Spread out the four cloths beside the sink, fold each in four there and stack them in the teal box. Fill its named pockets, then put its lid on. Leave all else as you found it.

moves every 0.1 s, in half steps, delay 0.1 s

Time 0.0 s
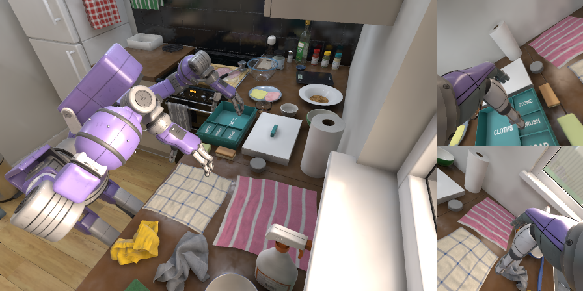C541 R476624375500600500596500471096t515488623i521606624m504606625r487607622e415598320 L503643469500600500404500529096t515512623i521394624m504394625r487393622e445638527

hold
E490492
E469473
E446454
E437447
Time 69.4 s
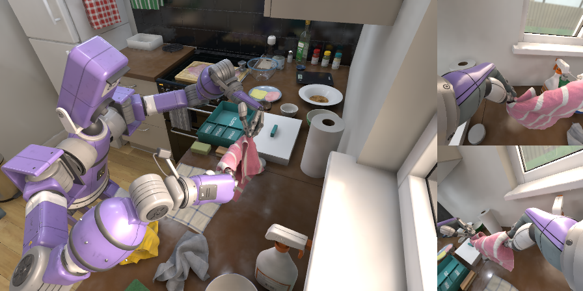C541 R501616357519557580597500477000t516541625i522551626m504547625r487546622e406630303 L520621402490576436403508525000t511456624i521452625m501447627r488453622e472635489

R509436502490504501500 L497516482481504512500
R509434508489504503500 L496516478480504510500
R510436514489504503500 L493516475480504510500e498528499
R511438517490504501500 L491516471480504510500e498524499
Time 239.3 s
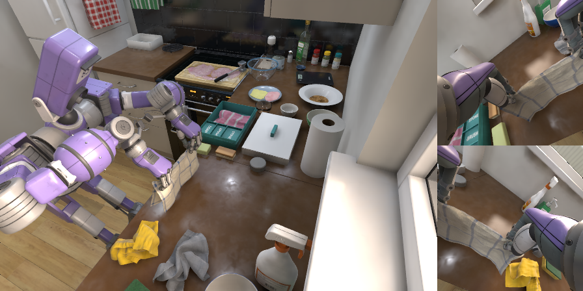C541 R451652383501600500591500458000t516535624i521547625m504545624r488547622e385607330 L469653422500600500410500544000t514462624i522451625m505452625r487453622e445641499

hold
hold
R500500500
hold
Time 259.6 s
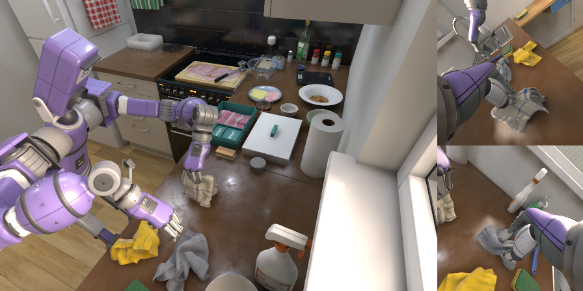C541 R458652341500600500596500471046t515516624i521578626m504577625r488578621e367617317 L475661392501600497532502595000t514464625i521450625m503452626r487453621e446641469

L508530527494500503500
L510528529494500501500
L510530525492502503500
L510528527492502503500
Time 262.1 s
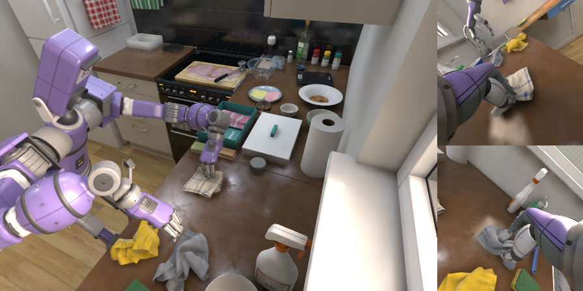C541 R458652341500600500596500471046t515516624i521578626m504577625r488578621e367617317 L483681416496598482532519593000t513463624i521451625m503452626r487453621e443658491

L507502521
L507500523502500500500
L507500523
L507500521502500500500
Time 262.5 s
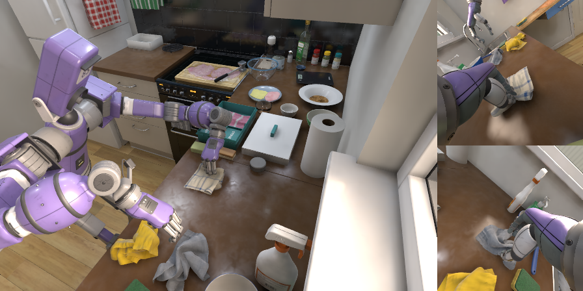C541 R458652341500600500596500471046t515516624i521578626m504577625r488578621e367617317 L484681421496598483532518593000t513463624i521451625m503452626r487453621e442658493

L507502521502500500500
L507500523
L507500521502500500500
L507502519
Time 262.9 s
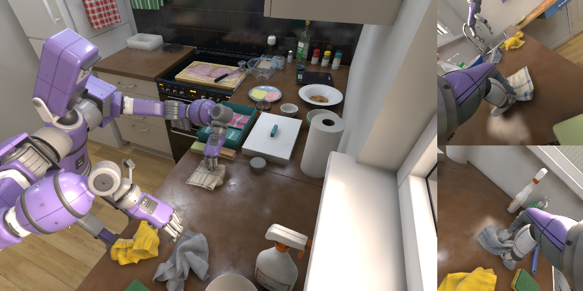C541 R458652341500600500596500471046t515516624i521578626m504577625r488578621e367617317 L486681425496599484532517593000t513463624i521451625m503452626r487453621e442658496

L506502515
L504502512502500500500
L503500510
L503500506
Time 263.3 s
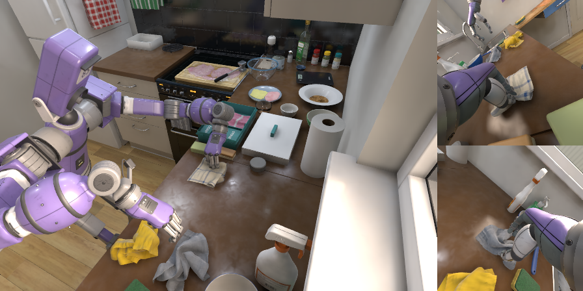C541 R458652341500600500596500471046t515516624i521578626m504577625r488578621e367617317 L487681428496599485532516593000t513463624i521451625m503452626r487453621e442657497

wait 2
Lt507462480
Lt505471486i498515492m502506495r500494501
Lt503495497i500492501m500487501r499483502
Lt502518500i500478501m500476500r499473501
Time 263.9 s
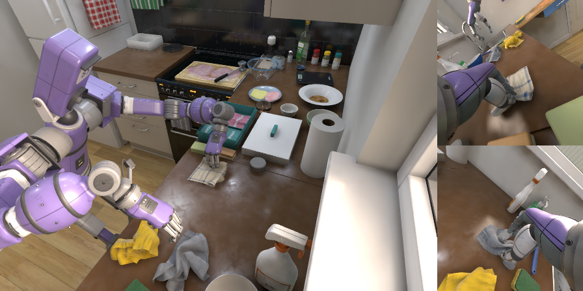C541 R458652341500600500596500471046t515516624i521578626m504577625r488578621e367617317 L487681429496599485532516594000t513463624i521451625m503452626r487452622e442657497

Lt502524501i500476501m501473501r500474500
Lt501524501i499480499m501483499r501485498
Lt500510500i500489499m501492499r501494499
Lt500502500
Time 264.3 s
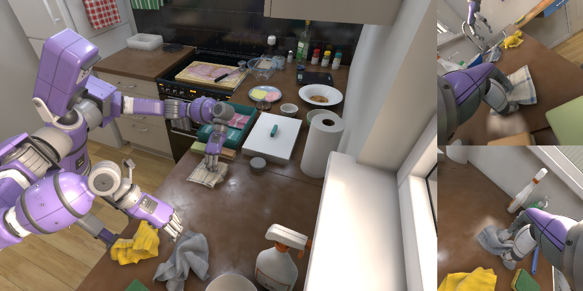C541 R458652341500600500596500471046t515516624i521578626m504577625r488578621e367617317 L487681429496599485532516594041t515482624i521427626m504425626r487423622e442657497

hold
Lt500499500
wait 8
L500494502
L500488502
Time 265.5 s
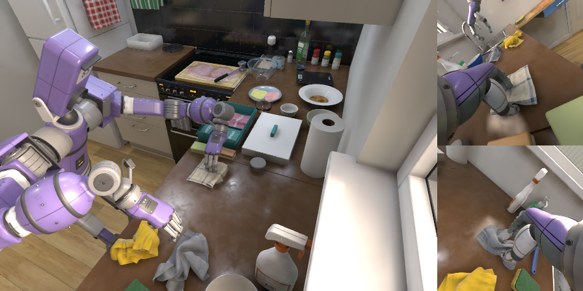C541 R458652341500600500596500471046t515516624i521578626m504577625r488578621e367617317 L487681429496599485532516594046t515484624i521423625m504423625r487422622e442657497

L500480502502500500500
L500474502504500497500
L500468500504500497500
L500468500506500499500
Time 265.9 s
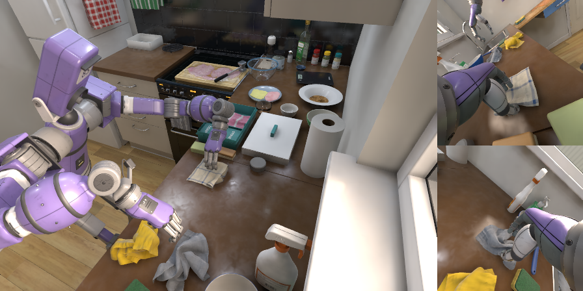C541 R458652341500600500596500471046t515516624i521578626m504577625r488578621e367617317 L487677429497599486532514594046t515484624i521423625m504423625r487422622e443655497

L497470496508500499500e507472495
L497474494510500497500
L495476491509500495500
L494480487510500497500
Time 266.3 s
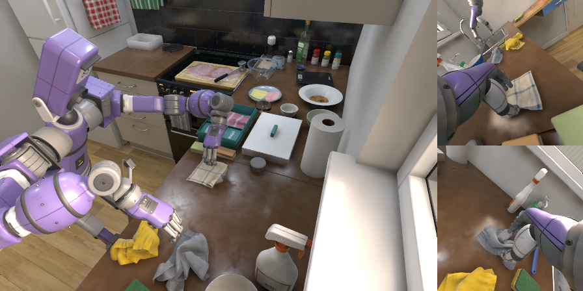C541 R458652341500600500596500471046t515516624i521578626m504577625r488578621e367617317 L487671429499600492532508594046t515484624i521423625m504423625r487422622e444650496

L494486487510500499500
L497492490
L497496496502500498500
hold
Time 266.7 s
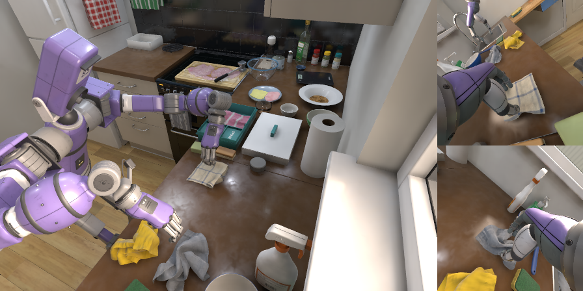C541 R458652341500600500596500471046t515516624i521578626m504577625r488578621e367617317 L486668427501600498532502595046t515484624i521423625m504423625r487422622e445647493

L500500500500500500500
hold
hold
L503504504500502500500
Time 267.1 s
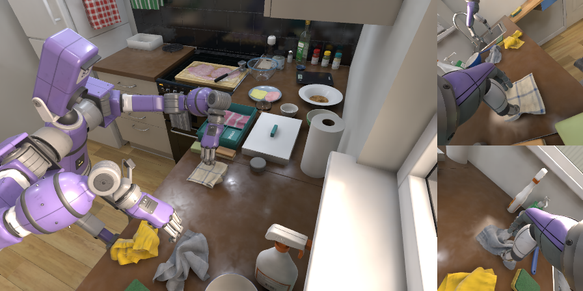C541 R458652341500600500596500471046t515516624i521578626m504577625r488578621e367617317 L486668427501600498532501595046t515484624i521423625m504423625r487422622e445647493

L505508507498504500500
L507514509494506503500
L510518511492506503500
L512524512492508503500
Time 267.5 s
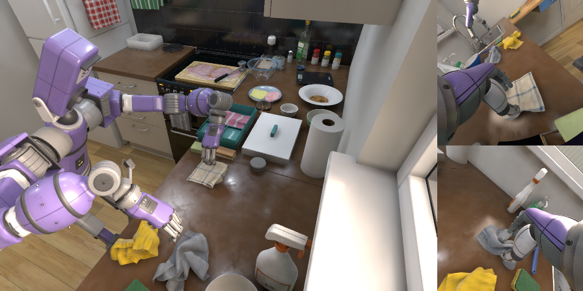C541 R458652341500600500596500471046t515516624i521578626m504577625r488578621e367617317 L487669428500600496535503594046t515484624i521423625m504423625r487422622e445647493

L512526510494508503500
L507528507494506503500
L503530504492504503500
L502528502492504503500
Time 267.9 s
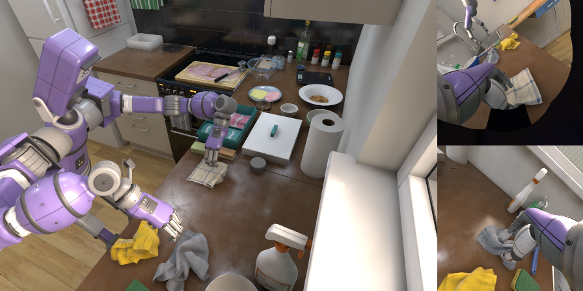C541 R458652341500600500596500471046t515516624i521578626m504577625r488578621e367617317 L489675430498600491539509591046t515484624i521423625m504423625r487422622e445650493

L500526500494504501500
L497522496
L499516494
L499510492
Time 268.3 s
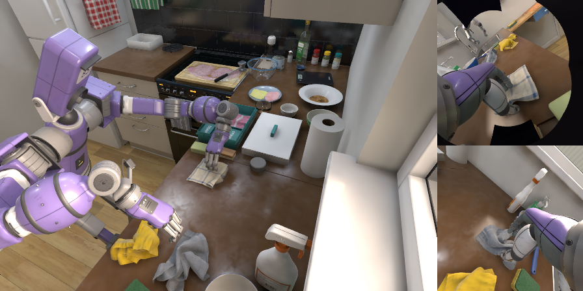C541 R458652341500600500596500471046t515516624i521578626m504577625r488578621e367617317 L489681429496599487541514590046t515484624i521423625m504423625r487422622e444654492

L497508494500500502500
hold
L500502500
hold
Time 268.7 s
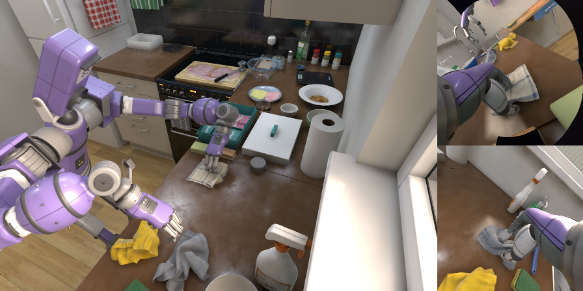C541 R458652341500600500596500471046t515516624i521578626m504577625r488578621e367617317 L488682428495599487541514590046t515484624i521423625m504423625r487422622e444654492

hold
Lt500497500i500503500m500503500r500503500
Lt500495500i500505500m500505500r500505500
Lm500505500r500506500
Lt500496500i500505500m500505500r500506500
Lt500496500i500505500m500505500r500506500
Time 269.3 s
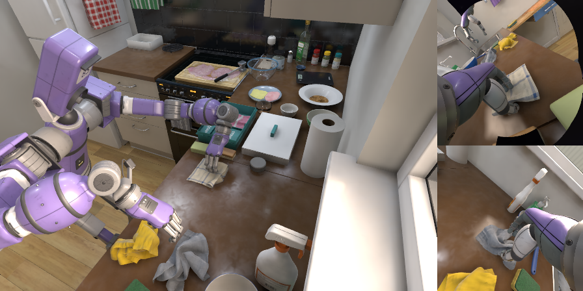C541 R458652341500600500596500471046t515516624i521578626m504577625r488578621e367617317 L488682428495599487541514590038t515480624i521427625m504427625r487427622e444654492

Lm500505500r500506500
Lt500496500i500505500m500505500r500506500
Lt500496500i500505500m500505500r500506500
Lt500496500i500505500m500505500r500506500
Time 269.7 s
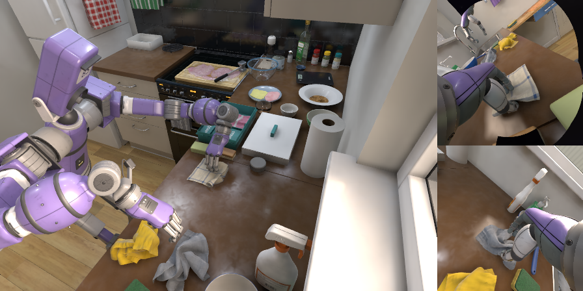C541 R458652341500600500596500471046t515516624i521578626m504577625r488578621e367617317 L488682428495599487541514590029t515476624i521432625m504433625r487434622e444654492

Lt500496500i500505500m500505500r500506500
Lt500496500i500505500m500505500r500506500
Lt500496500i500505500m500505500r500506500
Lt500495500i500505500m500505500r500506500
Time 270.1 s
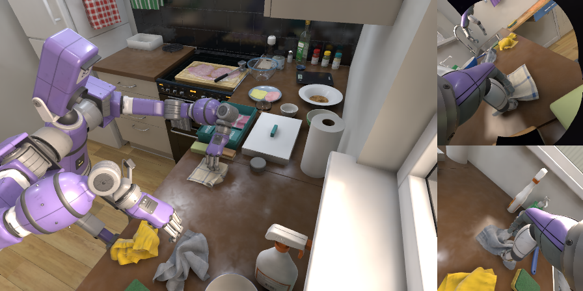C541 R458652341500600500596500471046t515516624i521578626m504577625r488578621e367617317 L488682429495599487541514590018t515472624i521438625m504439626r487442622e444654492

Lt499495500i500505500m500506500r500506499
Lt499495500i500505500m500506500r500506499
Lt500495500i500505500m500506500r500506500
Lt500495500i500506500m500506500
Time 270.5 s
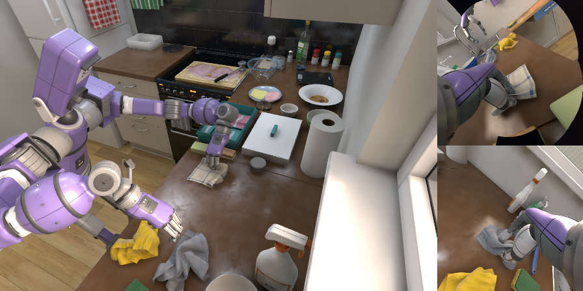C541 R458652341500600500596500471046t515516624i521578626m504577625r488578621e367617317 L488682429495599487541514590006t515466624i521445626m504446626r487449621e444654492

Lt500495500i500506500m500506500
Lt500494499i500507498
Lt500495499i500504499m500502499
Lt502481494i498511496m501507496
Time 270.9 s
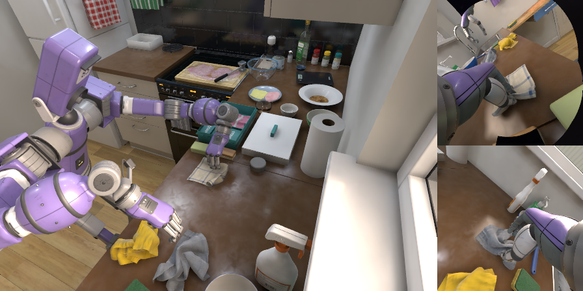C541 R458652341500600500596500471046t515516624i521578626m504577625r488578621e367617317 L488682429495599487541514590000t515465625i522449626m504451627r487453622e444654492

Lt504468486i497519492m501511494
Lt506458477i497525487m501514491
hold
Lm502514492
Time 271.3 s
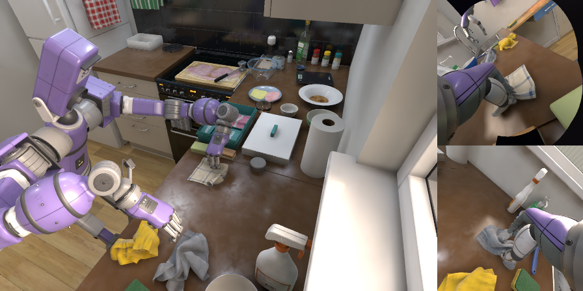C541 R458652341500600500596500471046t515516624i521578626m504577625r488578621e367617317 L488682429495599487541514590000t515464625i521449626m503451626r487453622e444654492

hold
hold
hold
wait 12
L499494496
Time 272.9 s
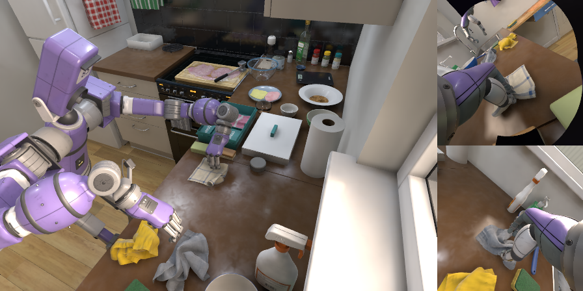C541 R458652341500600500596500471046t515516624i521578626m504577625r488578621e367617317 L488682429495599487541514590000t515463625i521448626m504451626r487453622e444654492

L497486494502500498500
L495476493506500497500
L495470493508500497500
L495462491506500497500
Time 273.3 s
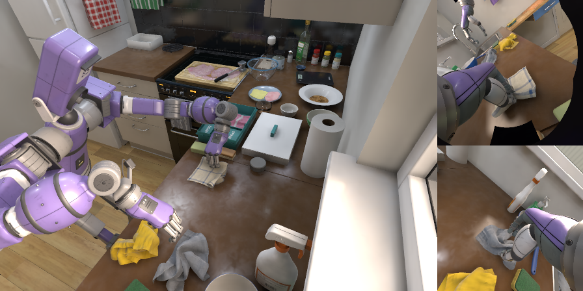C541 R458652341500600500596500471046t515516624i521578626m504577625r488578621e367617317 L488678427497599490542511590000t515463625i521448626m504451626r487453622e444653491

L494456489506500497500
L494454489508500497500
L492456489508498497500
L495454491508496497500e505468493
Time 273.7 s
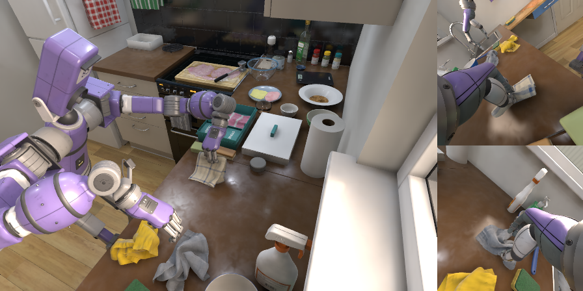C541 R458652341500600500596500471046t515516624i521578626m504577625r488578621e367617317 L486669425499600495542505591000t515463625i521448626m504451626r487453622e445648489

L495454493506496497500e505466495
L495454493504494497500
L497458494504492499500
L498458500502490500500
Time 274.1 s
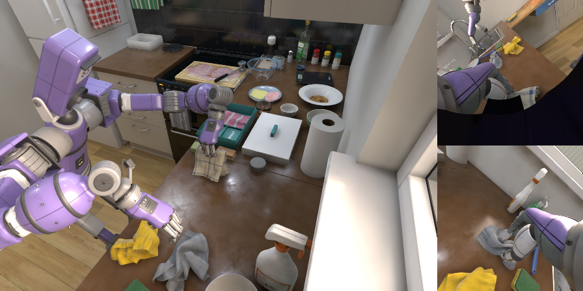C541 R458652341500600500596500471046t515516624i521578626m504577625r488578621e367617317 L485659424501600499538501592000t515463625i521448626m504451626r487453622e446641488

L499462504500486500500
L499462508500478500500
L501464510500472500500
L502466514500470502500
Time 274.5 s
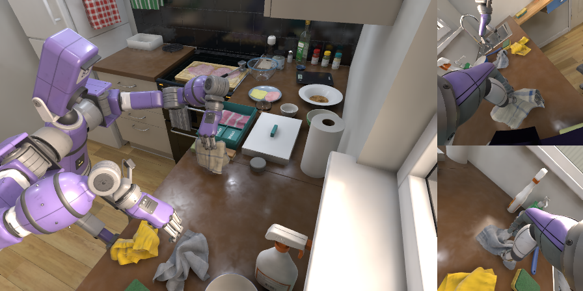C541 R458652341500600500596500471046t515516624i521578626m504577625r488578621e367617317 L485651425501600500525500597000t516463625i521449626m504452626r487453622e446638489

L502472516500468502500
L502476514500470502500
L502480514500474502500
L501486510500480500500
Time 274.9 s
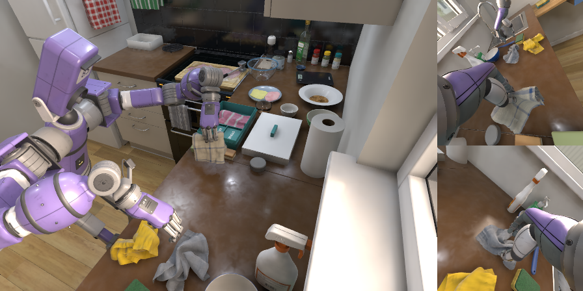C541 R458652341500600500596500471046t515516624i521578626m504577625r488578621e367617317 L486645428500600500503500600000t516462625i521449626m504453626r487453622e446636495

L501492506500486500500
L501496504
L500500502500498500500
L500500500
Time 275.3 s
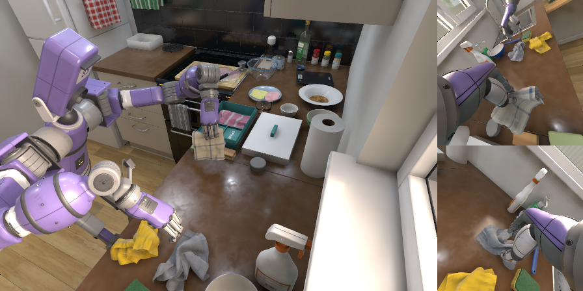C541 R458652341500600500596500471046t515516624i521578626m504577625r488578621e367617317 L486643429500600500495500600000t516462625i521449626m504453626r487453622e445635497

hold
hold
hold
hold
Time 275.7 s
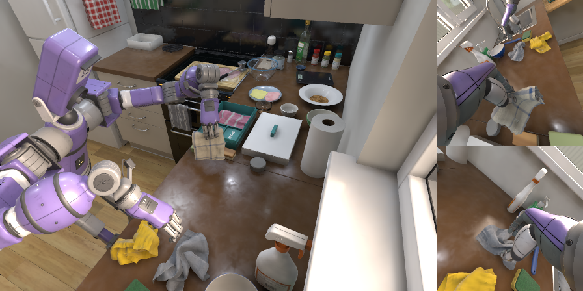C541 R458652341500600500596500471046t515516624i521578626m504577625r488578621e367617317 L486643429500600500494500600000t516462625i521449626m504453626r487453622e445636497

hold
hold
hold
hold
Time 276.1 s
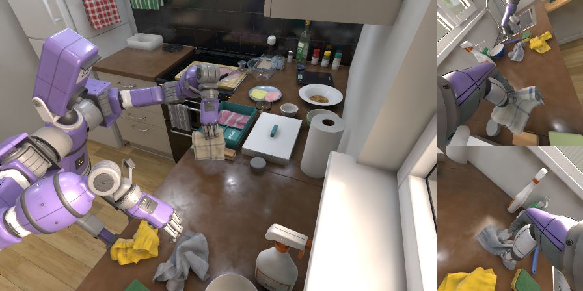C541 R458652341500600500596500471046t515516624i521578626m504577625r488578621e367617317 L486643429500600500494500600000t516462625i521449626m504453626r487453622e445636497

L501498510500496500500
L503496522500490500500
L507494537500482500500
L509492549500476500500e488496544
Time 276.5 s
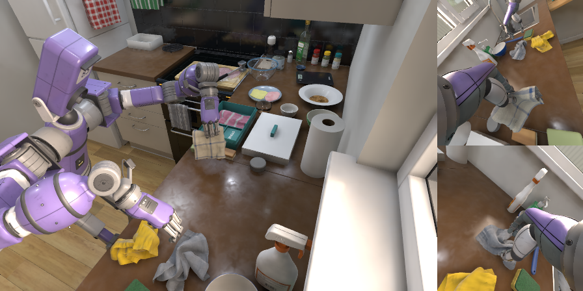C541 R458652341500600500596500471046t515516624i521578626m504577625r488578621e367617317 L486643432500600500489500599000t516462625i521449626m504453626r487453622e445636499

L511492559500474500500e485496551
L514490567500472500500e483500549
L514492569500470500500e481500549
L514492569500470500500e479496550
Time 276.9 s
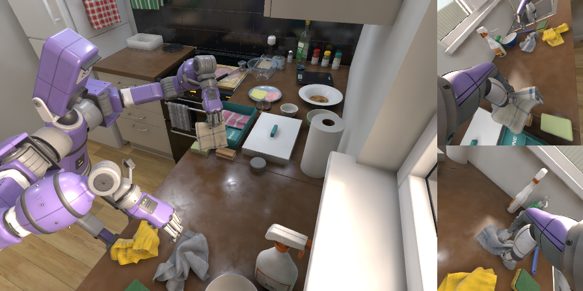C541 R458652341500600500596500471046t515516624i521578626m504577625r488578621e367617317 L489641446500600500470500595000t516462625i521448626m504453626r487453622e442635509

L512494571500470500500
L512494569500472500500
L512498571500472500500
L514498573500472500500
